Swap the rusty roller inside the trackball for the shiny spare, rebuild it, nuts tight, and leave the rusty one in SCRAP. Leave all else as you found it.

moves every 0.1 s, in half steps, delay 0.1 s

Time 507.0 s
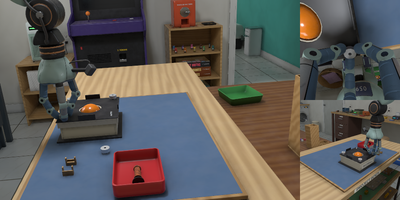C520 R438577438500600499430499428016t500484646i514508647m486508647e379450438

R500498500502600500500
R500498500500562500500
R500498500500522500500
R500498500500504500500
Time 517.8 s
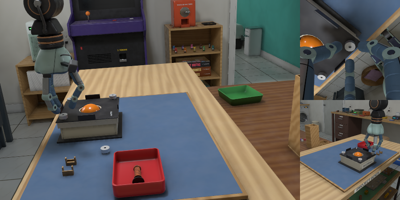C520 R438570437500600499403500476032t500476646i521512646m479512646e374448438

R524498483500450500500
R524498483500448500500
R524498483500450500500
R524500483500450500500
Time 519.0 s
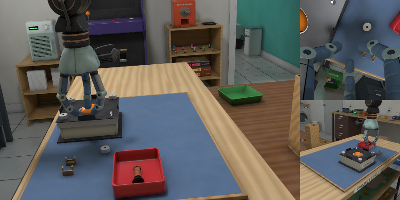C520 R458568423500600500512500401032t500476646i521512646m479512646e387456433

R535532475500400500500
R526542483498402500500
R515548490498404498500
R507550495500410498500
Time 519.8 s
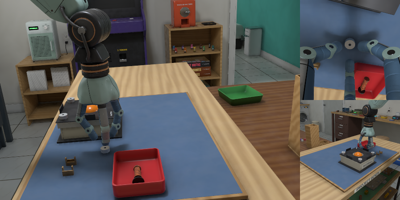C520 R467584417500600500598500480032t500476646i521512646m479512646e400467429

hold
hold
R500512500
R500526500
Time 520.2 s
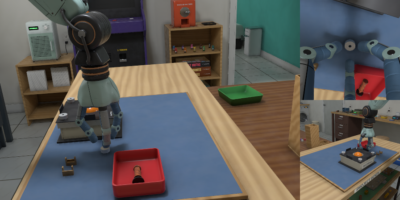C520 R467585417500600500598500482032t500476646i521512646m479512646e400467429

R500528500
R500522500
R500512500
R500504500
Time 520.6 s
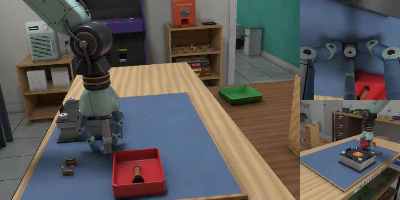C520 R466591417500600500598500482032t500476646i521512646m479512646e403470429

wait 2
Rt500504500i496498500m504498500
hold
Rt500504500m504498500
Rt500504500i496498500m504498500
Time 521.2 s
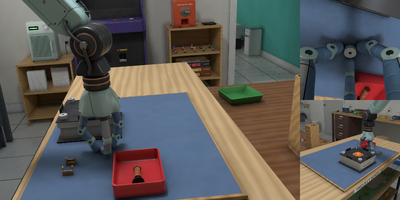C520 R466591417500600500598500482026t500479646i519510646m481510646e403470429

Rt500504500i496498500m504498500
Rt500504500i496498500m504498500
Ri501500500m502499500
Rt500503499i496498498m504498498
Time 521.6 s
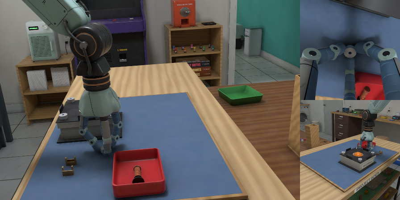C520 R466591417500600500598500482019t500483647i515509647m485509647e403470429

Rt500506497i492495496m508496496
Rt500508496i488493494m511494494
R500498500
R500484500500498500500m509494495
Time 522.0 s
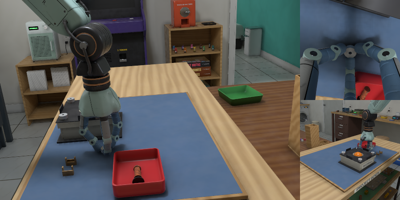C520 R466591417500600500598500482016t500484646i515508646m486509646e403470429

R500468500500488500500i490494495
R500458500500452500500
R500456500500416500500
R500456502500400500500
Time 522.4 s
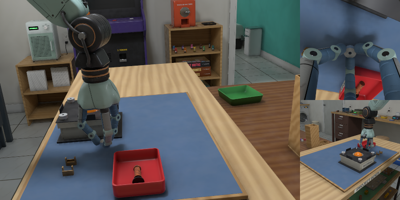C520 R467585417500600500600500498016t500484646i514508646m486508646e400467429

R500456502500396500500
R501456506500394500500
R500458512498394500500
R501462520498396500500
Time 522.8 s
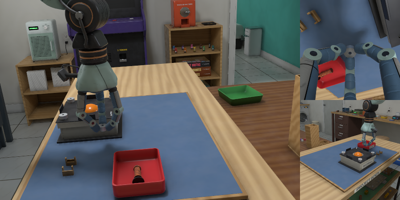C520 R467575418500600500573500569016t500484646i514508646m486508646e396463430

R502468528500396500500
R504476534500394500500
R505484540500398500500
R505492540500406500500
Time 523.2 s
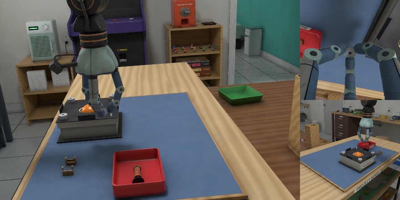C520 R467568423500600500502500600016t500484646i514508646m486508646e393460433

R503498536500416500500
R502500532500422500500
R502500530500426500500
R504502530500428500500
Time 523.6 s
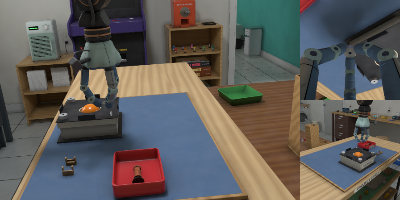C520 R468567432500600500439500580016t500484646i514508646m486508646e393460436

R504504530500428500500
R502506530500430500500
R501508524500438498500
R502506514500462498500
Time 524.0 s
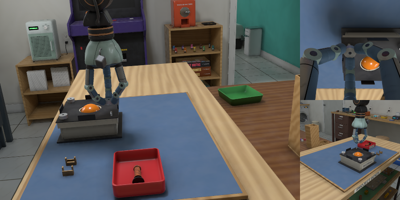C520 R469568438500600500407500537016t500484646i514508646m486508646e394461438

Rt500508496i491494495m508493495
hold
hold
R500508500500500500500
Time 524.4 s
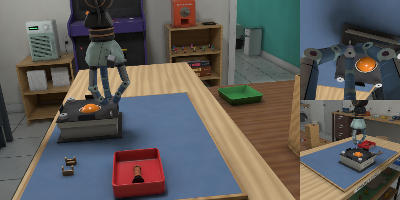C520 R469568440501600500402501520016t500484646i514508646m486508646e394461439

R500514500
R500518502
R498516502
R500514500
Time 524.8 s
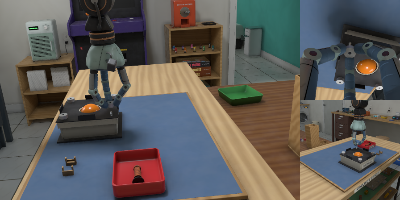C520 R469571440501600500402501520016t500484646i514508646m486507646e395462439

R500510500
R500506500
R500506500
hold
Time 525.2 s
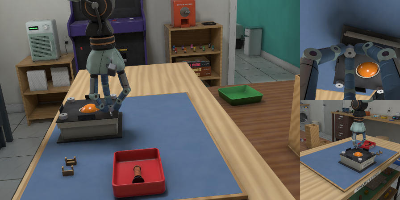C520 R469573440501600500402501520016t500484646i514508646m486507646e396463439

R500504500
R500506500
R500508500
R500508500
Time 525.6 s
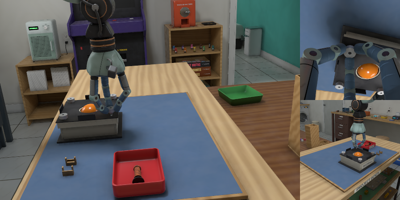C520 R469575440501600500402501520016t500484646i514508646m486507646e396463439

R500508500500508500500i492493495m509495495
R500504500500546500500
R500502500500586500500
R500502500502606502500
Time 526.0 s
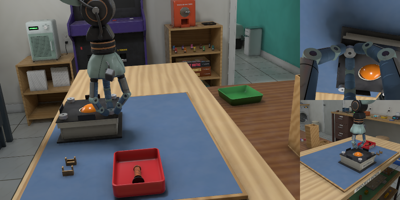C520 R469576440501600500406501535016t500484646i515507646m486508646e397464439

R500500500502610502500
R500500498500612500500
R498502500500610500500i491495496m507494496
R498502500500610500500
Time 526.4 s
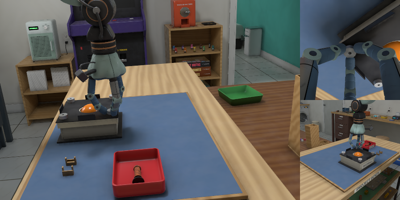C520 R469576440500600500461500592016t500484646i515507646m486508646e397464439

R498500500502610500500
R500500500502610500500
R500502500502610502500
R498502500500610502500
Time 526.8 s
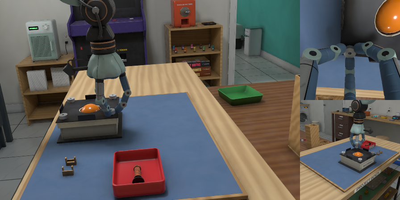C520 R469576440501600500542500591016t500484646i514507646m486508646e397464439

R498500500500610500500
R498500500500612500500
R500500500502610500500m508493495
R500500500502610500500
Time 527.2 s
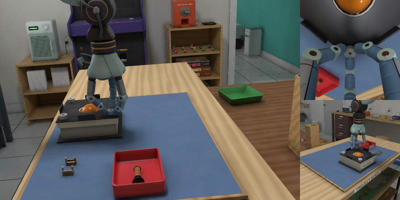C520 R469576440500600499596500530016t500484646i514508646m486508646e397464439

R498500500500610500500
R500500502500610500500
R500500502500610500500i490495495m508493496
R500500500502612500500
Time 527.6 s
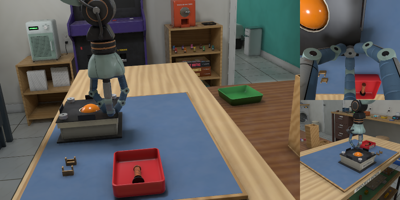C520 R469576440500600499586500450016t500484646i514508646m486508646e397464439

R500500500502610500500
R500500500500610500500
R500500500500610500500
R500500500500610500500
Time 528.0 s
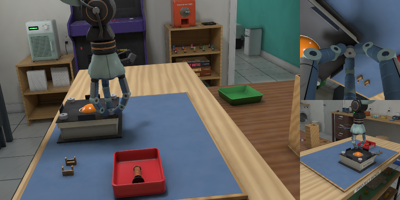C520 R469576440500600500520500402016t500484646i514508646m486508646e397464439

R500500500500610500500
R500500500500610500500
R500500500500612500500
R500500500500610500500
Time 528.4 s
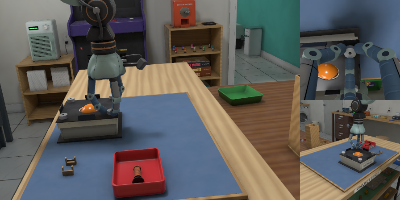C520 R469576440500600500441500419016t500484646i514508646m486508646e397464439

R500500500500602500500
R500500500500564500500
hold
hold
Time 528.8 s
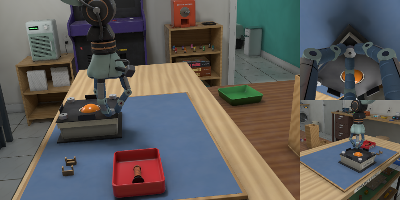C520 R469576440500600499403500475016t500484646i514508646m486508646e397464439

hold
R500500500500498500500t500504498i495497498m504497498
R500500500500490500500t500499500i500499500m501500500
R500500500500452500500t500498500i502501500m498501500
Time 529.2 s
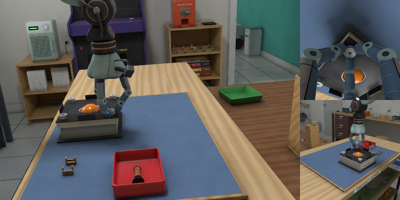C520 R469576440500600499403500475017t500484646i514508646m485508646e397464439

R500502500500412500500t500497500i503502500m497502500
R500502500500396500500
R500500500500394500500
R500498500500392500500t500499500
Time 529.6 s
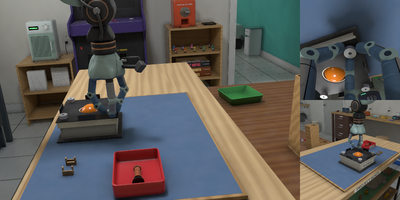C520 R469576440500600500437500422023t500481646i517510646m483510646e397464439

R500500500500392500500t500499500i501500500
R500500500500392500500t500499500m499501500
R500500500500392500500
R500500500500392500500t500499500
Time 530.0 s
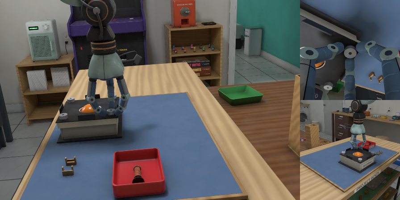C520 R469576440500600500514500401025t500479646i518510646m482510646e397464439

R500500500500394500500
R500500500500392500500
R500500500500392500500
R500500500500392500500
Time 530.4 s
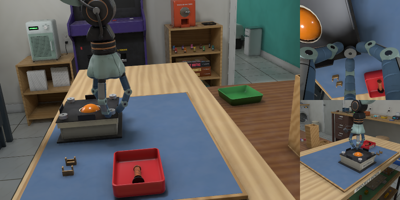C520 R469576440500600500582500443026t500479646i518510646m481511646e397464439

R500500500500394500500
R500500500500394500500
R500500500498392500500
R500500500498392498500
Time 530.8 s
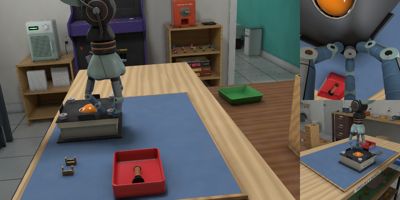C520 R469576440500600500598500520026t500479646i518510646m481511646e397464439

R500500500500392500500
R500500500500392500500
R500500500500392500500
R500500500500394500500
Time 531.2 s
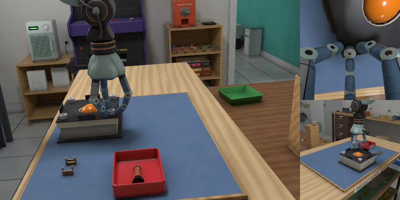C520 R469576440500600500552500585026t500479646i518510646m481511646e397464439

R500500500498394500500
R500500500498392500500
R500500500500392500500
R500500500500392500500
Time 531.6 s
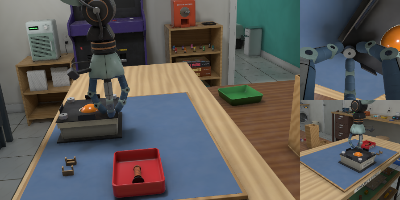C520 R469576440500600500474500597026t500479646i518510646m481511646e397464439

R500500500500400500500
R500500500500438500500
R500500500500478498500
hold
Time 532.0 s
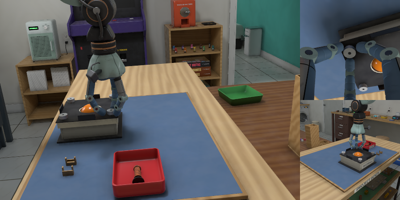C520 R469576440500600500425500566026t500479646i518510646m481511646e397464439

hold
Rt500504500i496498500m504498500
hold
Rt500504500i496498500
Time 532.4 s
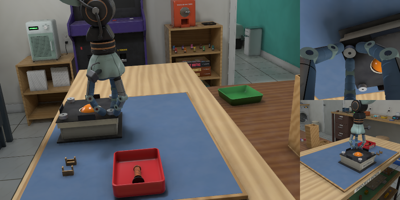C520 R469576440501600500425501566023t500481646i517509646m483510646e397464439

Ri496498500m504498500
Rt500499500i499500500m504498500
Rt500502499i498498499m502499499
Rt500506498i493496497m505497497
Rt500507497i492495496m506496496
R500500500500508500500
R500500500500546500500m506496497
